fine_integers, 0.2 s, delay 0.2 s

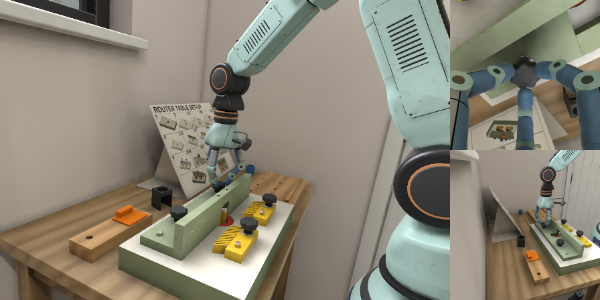R 370 -146 76, 1 1 -100, 92 40 1, 26, tips 0 -22 146, 19 9 146, -17 11 146. Base. Camera 167 481 312, 29 -93 -23, -94 -32 10
37040,-14585,7619,17267,26236,139,2634,0,-2171,14628,1929,929,14639,-1746,1054,14591,0,0,0

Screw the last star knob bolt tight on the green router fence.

36954,-14616,7206,27511,15198,122,946,0,-1620,14418,1194,706,14393,-1152,670,14399,-1,0,0
